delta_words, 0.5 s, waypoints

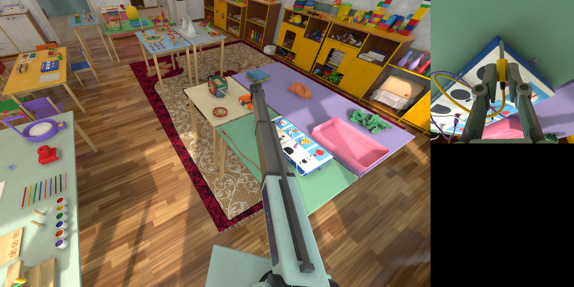R 304 813 972, 22 98 1, 20 -6 98, 14. Base. Camera 944, 0 75 66, 100 0 0

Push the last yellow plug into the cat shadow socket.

R right 75 up 7 away 16 tipnear 6 ccw 4 tipright 24 close 14 B500500500
